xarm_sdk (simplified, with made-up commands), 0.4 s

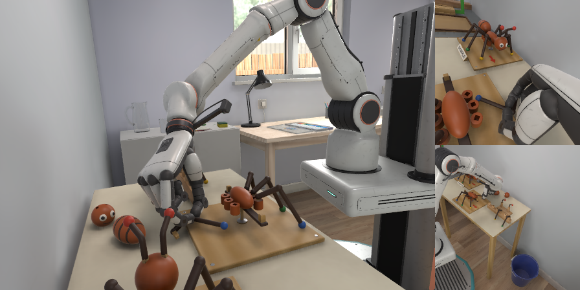R 581 272 731, -25 20 -95, 62 79 0, 0, tips 25 55 154, 26 78 156, 9 64 89, -14 61 80, -32 59 72. Base. Camera 582 763 992, -12 -97 -21, -99 13 -5
arm.set_servo_cartesian([580.7, 271.9, 730.7, 179.8, -18.9, 141.8])
arm.set_gripper_position(0)
arm.move_thumb(24.6, 55.1, 153.6)
arm.move_index(26.2, 78.2, 155.6)
arm.move_middle(9.4, 63.7, 89.1)
arm.move_ring(-14.0, 61.3, 79.7)
arm.move_little(-31.6, 58.9, 72.3)
base.move(0.0, 0.0, 0.0)

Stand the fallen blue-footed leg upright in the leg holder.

arm.set_servo_cartesian([581.5, 271.6, 736.8, 179.8, -19.0, 141.8])
arm.move_thumb(25.3, 60.5, 151.3)
arm.move_index(27.2, 72.4, 152.5)
arm.move_middle(9.4, 63.7, 88.9)
arm.move_ring(-14.4, 60.9, 80.1)
arm.move_little(-30.9, 58.9, 72.7)
